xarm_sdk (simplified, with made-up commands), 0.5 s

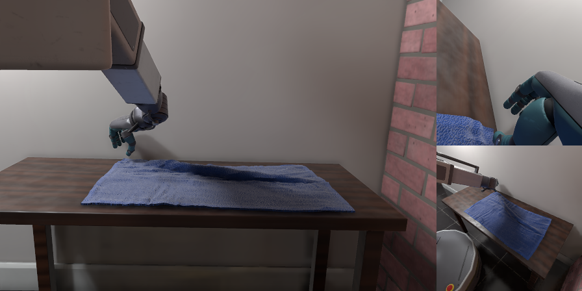R 439 545 48, 19 42 -89, -29 89 36, 37, tips 15 21 122, 21 73 123, 4 73 123, -13 73 120, -28 75 108. Camera -34 -447 310, 64 74 -23, 76 -65 3
arm.set_servo_cartesian([439.4, 544.9, 47.8, 158.2, 16.8, -168.4])
arm.set_gripper_position(339)
arm.move_thumb(14.9, 20.8, 121.7)
arm.move_index(20.8, 72.8, 122.9)
arm.move_middle(3.8, 72.9, 123.0)
arm.move_ring(-12.6, 73.2, 119.7)
arm.move_little(-27.6, 75.3, 107.6)

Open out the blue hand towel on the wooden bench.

arm.set_servo_cartesian([493.0, 467.4, 68.5, 164.0, 13.7, -165.8])
arm.set_gripper_position(328)
arm.move_thumb(14.9, 22.2, 121.6)
arm.move_index(20.8, 72.7, 122.9)
arm.move_middle(3.8, 73.5, 122.9)
arm.move_little(-27.6, 75.5, 107.7)
